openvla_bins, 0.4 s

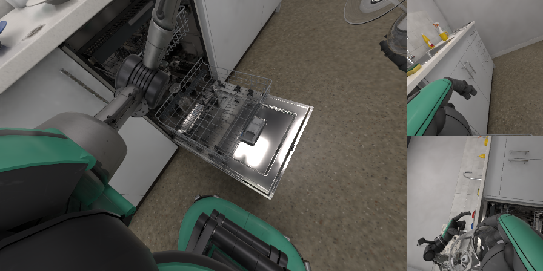R 370 -171 214, -92 -12 -36, -8 -86 50, 69, tips 15 6 124, 21 89 126, 3 91 126, -13 85 122, -28 87 109. L 133 -366 275, 44 15 88, -9 99 -12, 92, tips 15 7 124, 24 -100 125, 6 -100 125, -10 -40 66, -21 -39 59. Base. Head 32 40. Camera 991, -25 -42 -87

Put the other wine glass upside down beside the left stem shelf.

105 124 124 121 48 143 143 128 128 128 128 128 128 128 128 128 128 128 128 128 128 128 156 162 51 152 150 172 244 128 128 128 128 128 128 128 128 128 128 128 128 128 128 128 128 128 128 128 128
